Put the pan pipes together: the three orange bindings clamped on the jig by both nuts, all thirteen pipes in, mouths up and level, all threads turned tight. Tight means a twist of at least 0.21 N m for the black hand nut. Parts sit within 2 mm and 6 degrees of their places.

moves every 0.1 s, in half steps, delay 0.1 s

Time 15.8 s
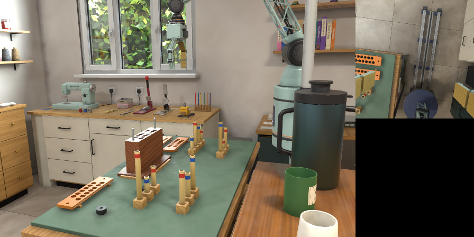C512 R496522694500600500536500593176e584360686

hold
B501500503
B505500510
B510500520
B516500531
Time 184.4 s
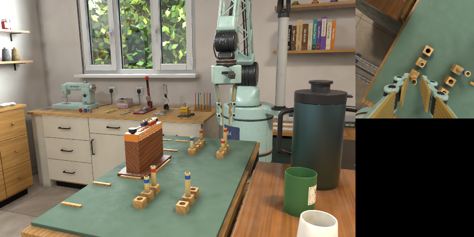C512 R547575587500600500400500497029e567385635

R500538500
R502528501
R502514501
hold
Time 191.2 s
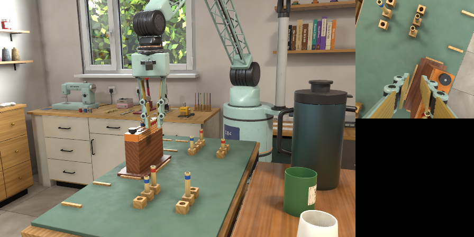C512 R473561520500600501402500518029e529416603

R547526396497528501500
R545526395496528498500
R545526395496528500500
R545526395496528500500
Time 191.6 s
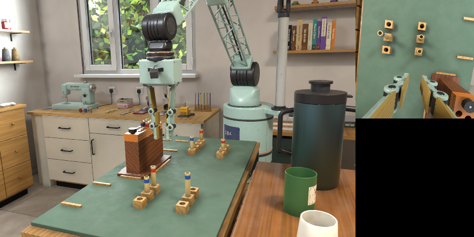C512 R482566498500600502408499538029e532427589

R547528394496528500500
R545526395496528500500
R544526401496526500500
R539526412496524500500
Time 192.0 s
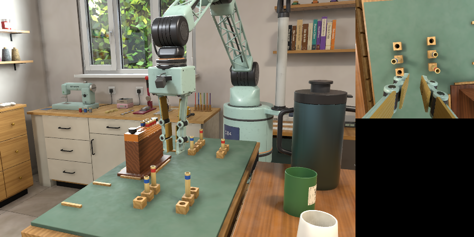C512 R491571477500600502417499556029e536441575

R528526434496518500500
R517524457496512500500
R508518479
hold
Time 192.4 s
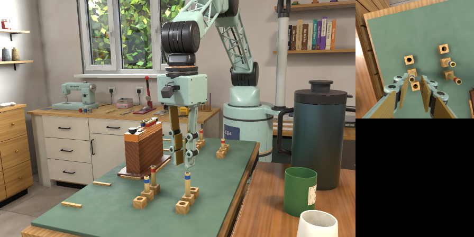C512 R498576462500600502426499567029e539454565

R498502499
hold
hold
R500516500
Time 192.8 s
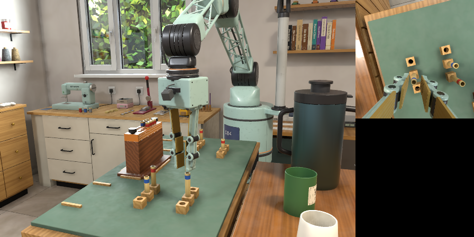C512 R498578461500600500426500567029e539454565

R502530501
R502538501
R500530500
R500514500
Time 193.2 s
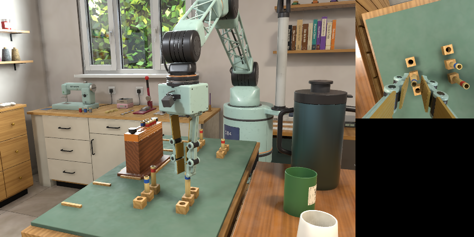C512 R498583462500600500426500567029e539456564

hold
hold
R500498500499500502478
hold
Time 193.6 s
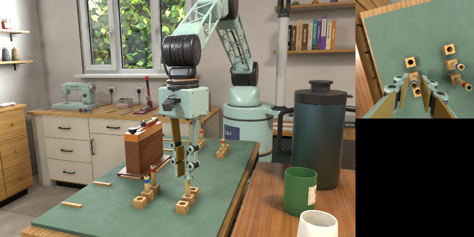C512 R498584462500600500426500567029e539457564

R500500500
hold
hold
hold
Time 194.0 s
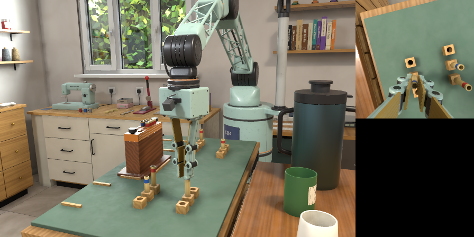C512 R498584461500600500426500567014e539456564

R500498500
R500484500
R500466500
R498448504
R495444511
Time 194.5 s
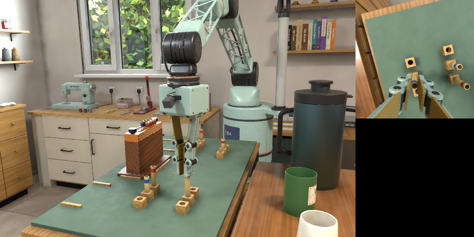C512 R498581462500600499426500567014e539455565

R481444535
R466446561
R456448581
R452450588
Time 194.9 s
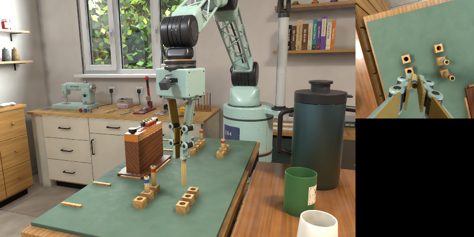C512 R495570468499600499426500567014e539445571

R452454588
R452452588
R452454588
R452454588
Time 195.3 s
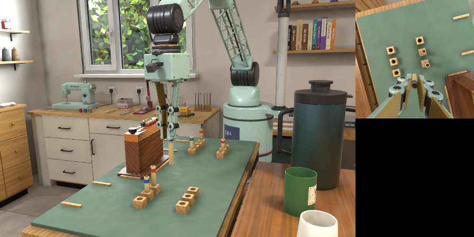C512 R485560486499600498426501567014e535430585

R451452587
R451452587
R451454587
R452454588
